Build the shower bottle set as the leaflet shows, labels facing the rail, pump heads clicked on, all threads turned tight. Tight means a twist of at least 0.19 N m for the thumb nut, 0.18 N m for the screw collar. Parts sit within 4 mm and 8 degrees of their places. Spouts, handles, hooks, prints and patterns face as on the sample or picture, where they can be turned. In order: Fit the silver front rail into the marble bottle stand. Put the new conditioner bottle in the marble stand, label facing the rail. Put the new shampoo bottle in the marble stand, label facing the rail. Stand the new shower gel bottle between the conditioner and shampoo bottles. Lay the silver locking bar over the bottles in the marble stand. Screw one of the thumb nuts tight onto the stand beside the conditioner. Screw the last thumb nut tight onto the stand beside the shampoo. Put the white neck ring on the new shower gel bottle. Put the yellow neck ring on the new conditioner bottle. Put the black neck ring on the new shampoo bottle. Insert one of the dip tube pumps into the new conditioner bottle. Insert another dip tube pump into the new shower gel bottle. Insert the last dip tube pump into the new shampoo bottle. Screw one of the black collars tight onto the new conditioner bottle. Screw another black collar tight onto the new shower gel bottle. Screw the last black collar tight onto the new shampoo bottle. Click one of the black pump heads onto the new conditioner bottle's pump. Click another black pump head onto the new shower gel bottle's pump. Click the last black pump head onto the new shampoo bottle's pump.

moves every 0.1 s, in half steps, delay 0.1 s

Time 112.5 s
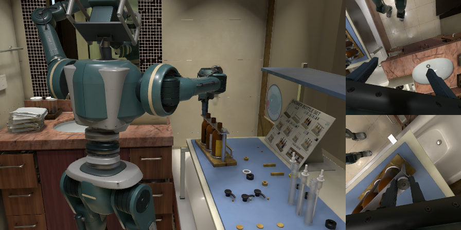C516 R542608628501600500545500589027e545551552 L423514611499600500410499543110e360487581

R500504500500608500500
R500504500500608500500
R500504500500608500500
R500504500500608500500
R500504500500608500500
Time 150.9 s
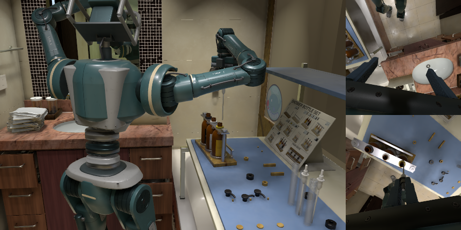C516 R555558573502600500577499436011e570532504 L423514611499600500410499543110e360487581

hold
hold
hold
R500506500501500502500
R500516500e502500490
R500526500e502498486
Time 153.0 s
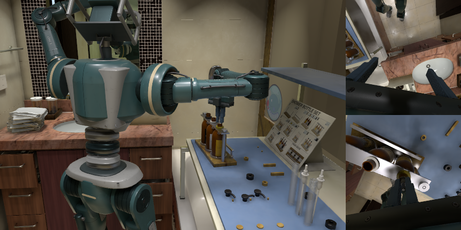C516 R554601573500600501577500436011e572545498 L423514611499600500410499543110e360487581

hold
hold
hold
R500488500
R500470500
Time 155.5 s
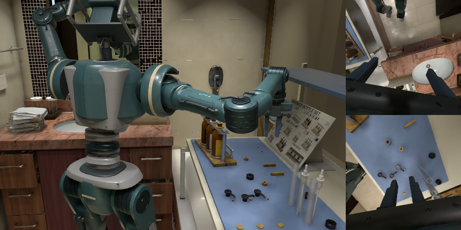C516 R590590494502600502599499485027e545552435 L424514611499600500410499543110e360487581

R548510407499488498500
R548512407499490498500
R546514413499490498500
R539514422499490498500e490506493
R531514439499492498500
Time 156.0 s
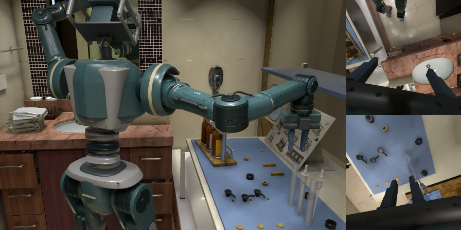C516 R602593469502600502600498496027e537549429 L423514611499600500410499543110e360487581

R523516459499492498500
R513512476
R505504491498498501500
hold
hold
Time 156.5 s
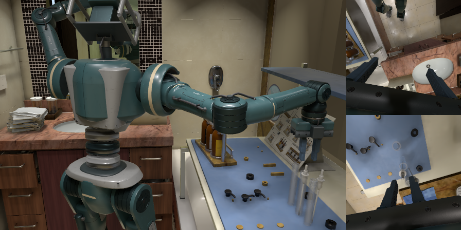C516 R606596460502600501600498501027e536550428 L423514611499600500410499543110e360487581

hold
R498510501503500501500
R498520501503500503500
R500528500
R501532502
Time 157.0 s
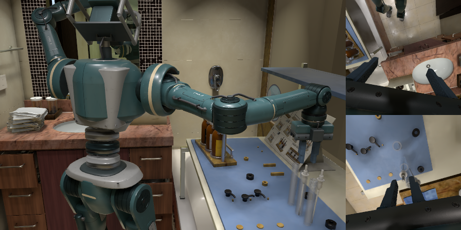C516 R606599460501600503600499500027e536550428 L423514611499600500410499543110e360487581

R500534500
R500532500
R500526500
R500518500e497508499
R500510500e497508499
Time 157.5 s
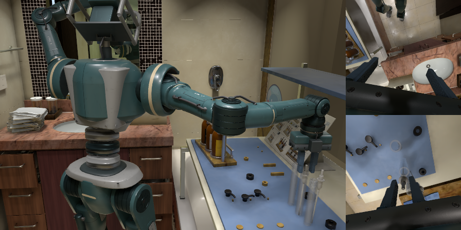C516 R606607460501600503600499500027e536551428 L423514611499600500410499543110e360487581

hold
hold
R500500500500500500482
hold
hold
hold
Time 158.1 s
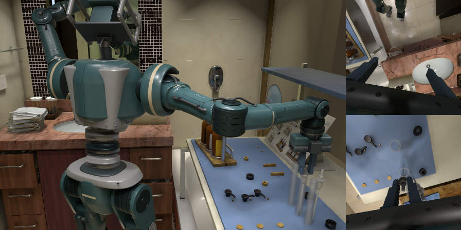C516 R606608460501600503600499500014e536552428 L423514611499600500410499543110e360487581

hold
hold
R500496500
R500478500
R500456500
R500430500e500490500
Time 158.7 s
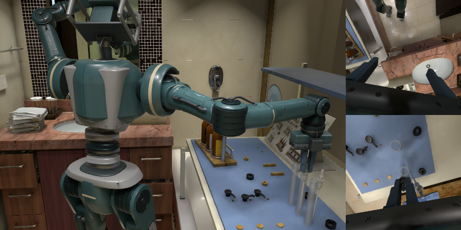C516 R606605460501600503600499500011e536552428 L423514611499600500410499543110e360487581

R500412500
R500400500e507458506 Le500500500
R500394500e508436507
R500404500e504432509
R499418503e500438509
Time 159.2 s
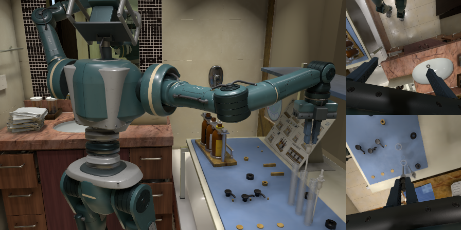C516 R606579460501600503600499500011e537543429 L423514611499600500410499543110e360487581

R498444505e497450508
R493466510e494458505
R484484527e493466503
R473496550e493484499
R460504571
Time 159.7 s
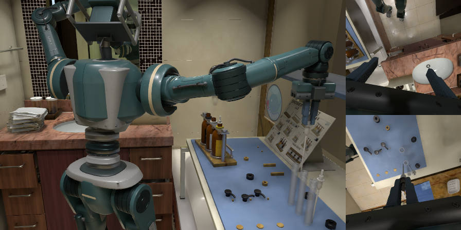C516 R603568465501600503600499500011e536529431 L423514611499600500410499543110e360487581

R452510586
R451514593
R452514597
R454516596
R459518596e540516530
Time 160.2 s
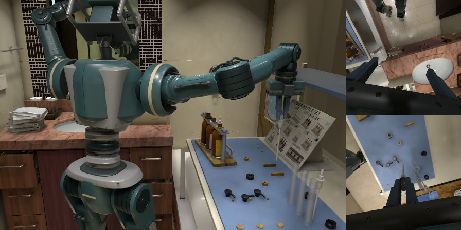C516 R591571490501600503600499500011e539528433 L423514611499600500410499543110e360487581

R459518598
R462516599
R467516599498500501500
R470516602
R473516603
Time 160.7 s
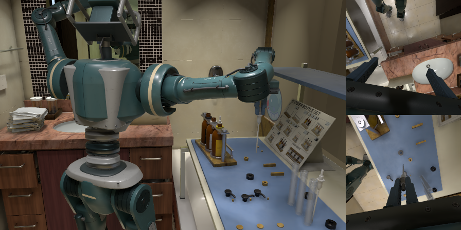C516 R581576518501600502600499500011e553533445 L423514611499600500410499543110e360487581

R477514603500500500500
R482508605498500501500
R487502605e542570628
R486492603498500501500e526544622
R485480602e515506614
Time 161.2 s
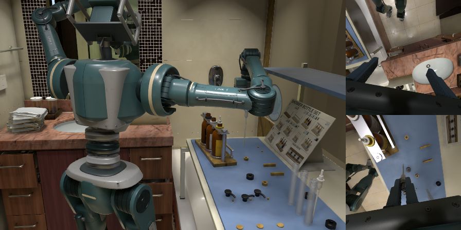C516 R576578547500600500600500500011e569551474 L424514611499600500410499543110e360487581

R478468596497500499500e508472602
R469458591e502458594
R460452585e492452583 Le498500501
R449452581e486450579
R439454577e480454580
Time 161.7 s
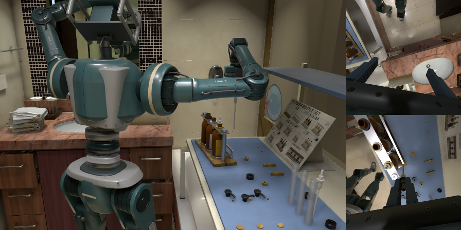C516 R569567573500600498600500500011e571545502 L423514611499600500410499543110e360487581

R432458571e475452571
R435468563e474448554
R443478553e474454548
R457490540e479464530
R470502525e487476515
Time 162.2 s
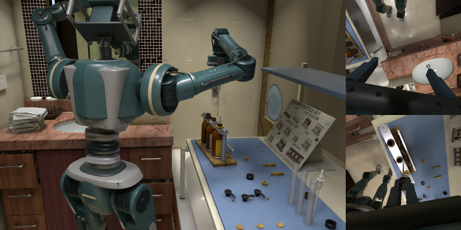C516 R552558591501600498600499500011e565531521 L423514611499600500410499543110e360487581

R487504510e495490504
Re499496498
R500502500501500502500
hold
hold
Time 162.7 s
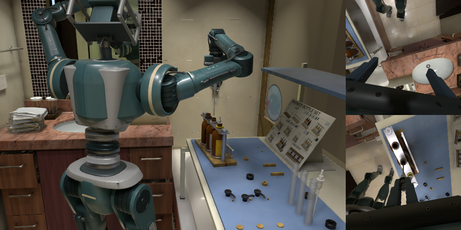C516 R550559593500600499600500500011e563528523 L423514611499600500410499543110e360487581

R500506500
R500514500502500499500e502496495
R500524500e504496489
R500536500e505502491
R500560500e508520494
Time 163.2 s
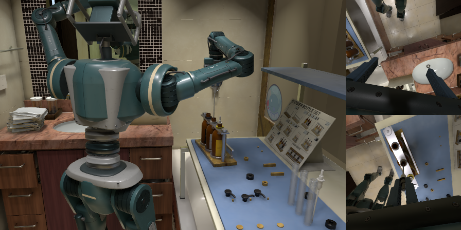C516 R550563593501600500600499500011e564527522 L423514611499600500410499543110e360487581

R500578500
R500588500
R500590500
R500588500
R500584500
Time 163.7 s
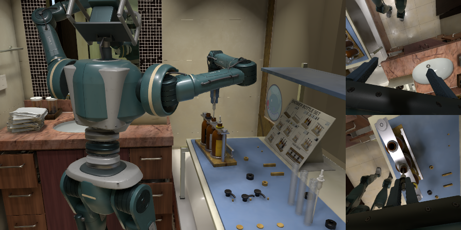C516 R549586593500600499600500500011e566536520 L423514611499600500410499543110e360487581

R500572500
R500552500
R500534500
R500520500
R500510500
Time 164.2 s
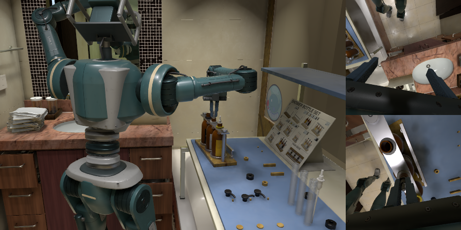C516 R549601593500600500600500500011e567543519 L423514611499600500410499543110e360487581

hold
hold
R502500499
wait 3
R500500500500500500516
hold
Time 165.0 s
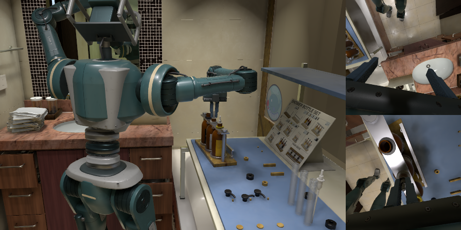C516 R549602593500600500600500500011e567543519 L423514611499600500410499543110e360487581

hold
hold
R500490500
R500472500
R502460499
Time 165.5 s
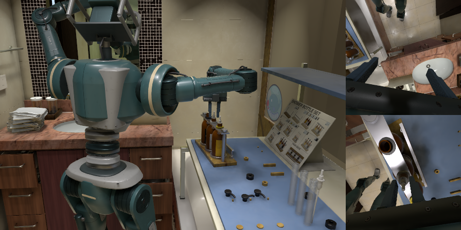C516 R550601593500600500600500500027e567543519 L423514611499600500410499543110e360487581

R502460495
R508462483
R516466464
R525470444
R533476423
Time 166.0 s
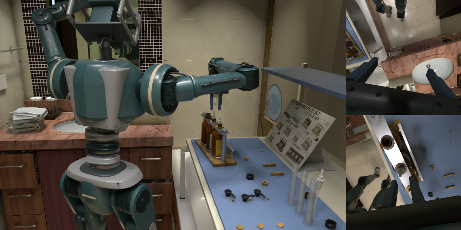C516 R551590589500600500600500500027e568540515 L423514611499600500410499543110e360487581

R538484412498500501500
R541490408
R540496406499500503500
R542502406
R543504407
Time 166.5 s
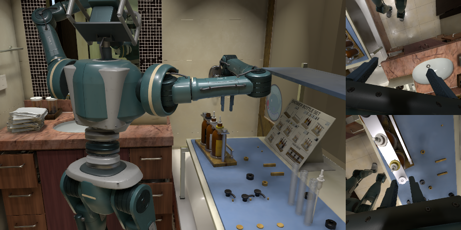C516 R561586565499600499600501500027e571541490 L423514611499600500410500543110e360487581

R541506408
R543508407
R544512409
R544514409499500503500
R547514410
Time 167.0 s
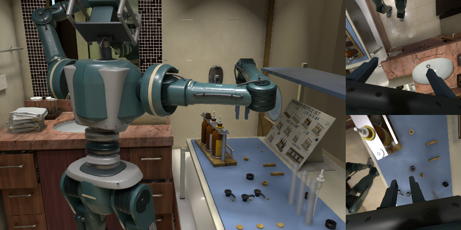C516 R573588539499600500600501500027e566546464 L423514611499600500410500543110e360487581

R549512411
R549510411e462518436
R548508409e461522445
R547508410
R548506409501500502500
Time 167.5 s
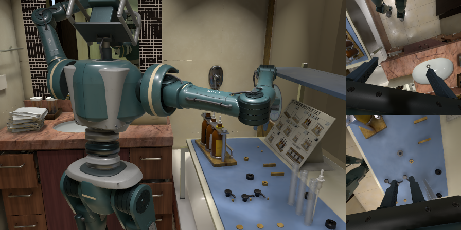C516 R585591513498600500600502500027e555551446 L423514611499600500410499543110e360487581

R548506409
R547504410498500501500e471486467
R547502410e472470469
R546502408
R546504408
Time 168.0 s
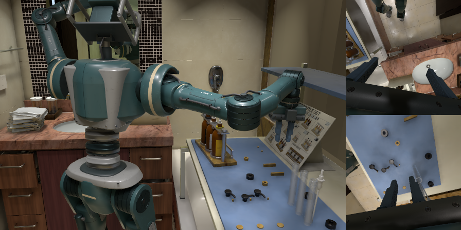C516 R598592488496600499600504500027e546550436 L423514611499600500410499543110e360487581

R544506409500500500500
R544508409
R542508414
R537508423498500501500e504504505
R530510440
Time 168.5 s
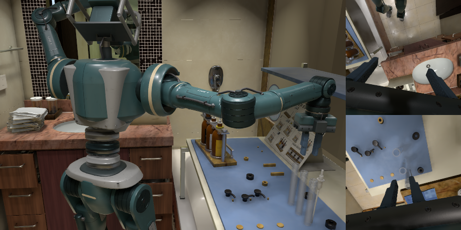C516 R609594462496600500600504500027e542548433 L423514611499600500410499543110e360487581

R521512459
R511508477
R504504489
hold
hold
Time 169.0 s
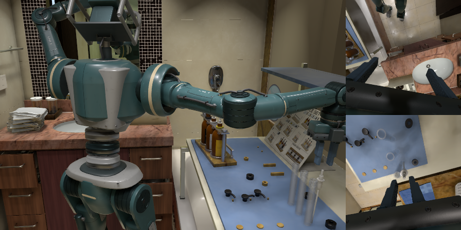C516 R614596452495600499600505500027e543548434 L423514611499600500410499543110e360487581

hold
R501508502
R500520500
R500528500
R500534500
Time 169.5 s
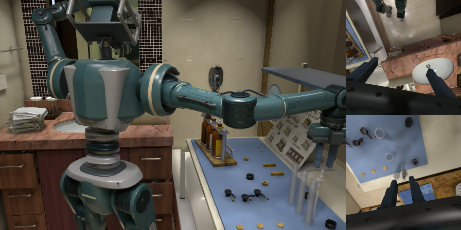C516 R614599451496600499600504500027e543548433 L423514611499600500410499543110e360487581

R501536502
R500534500
R500526500
R500518500
hold
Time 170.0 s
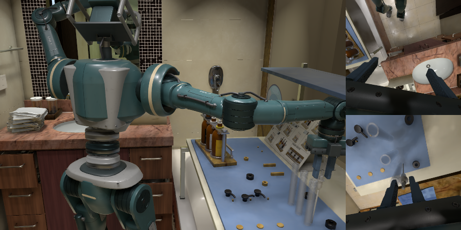C516 R614608451496600499600504500027e543550433 L423514611499600500410499543110e360487581

hold
hold
R500500500500500500482
hold
hold
hold
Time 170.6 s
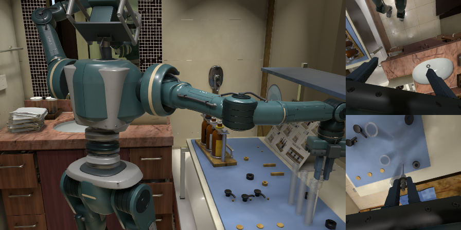C516 R614608452496600499600504500012e543550433 L423514611499600500410499543110e360487581

hold
hold
R500488500
R500468500e500500500
R500444500e500498500
R500420500e503486501
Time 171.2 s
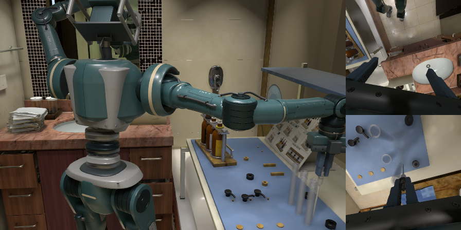C516 R614603452496600499600504500011e543550433 L423514611499600500410499543110e360487581

R500402500e507470506 Le499500498
R500394500e506450508
R500400500e508438512
R500408500e506444513
R499426503e503452512
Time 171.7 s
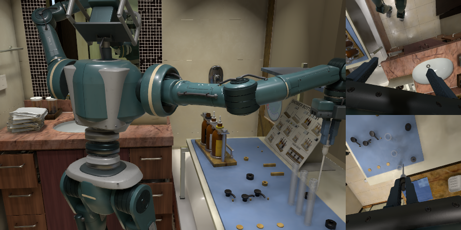C516 R614577452495600499600505500011e544539435 L423514611499600500410499543110e360487581

R495446504e497456508
R485462509e487460500
R468472521e471456489
R449482537e458452482
R430492554e450458477
